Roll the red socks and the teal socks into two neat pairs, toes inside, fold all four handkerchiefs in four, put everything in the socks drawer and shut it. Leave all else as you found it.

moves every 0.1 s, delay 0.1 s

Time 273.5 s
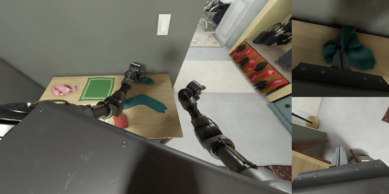C558 R584671347521596516558501419001e574624272 L483673406506592538600495496005e453627312 E520558

hold
L508498504
L516496511
L520494515
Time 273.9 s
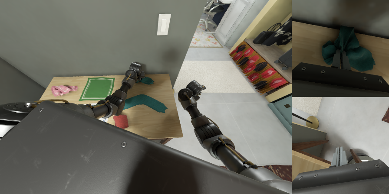C558 R584670347522596516558501419001e574624272 L486673408505593537600496497005e455624315 E520558

L521494517
L523496518
L525499518
L527500517
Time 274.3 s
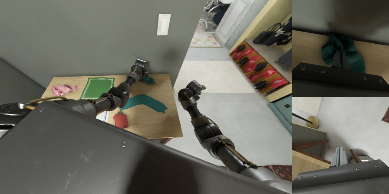C558 R584670347522596516558501419001e574624272 L495672416505593537600496497005e462615324 E520558

L527499516
L519498510
hold
hold
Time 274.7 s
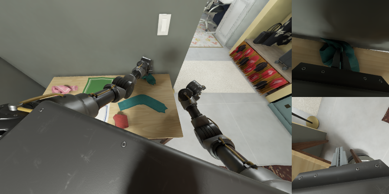C558 R584670347522596516558501419001e574624272 L501672420504593537600497498005e469605330 E520558

R501499499 L507497499
R502500499 L507498499
hold
hold
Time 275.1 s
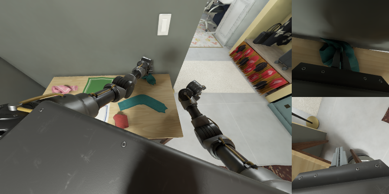C558 R585670347522596516558501419001e575624272 L502672420504593537600497498005e469605330 E520558

L509498500
R500500500 L512499502
L513499502
hold
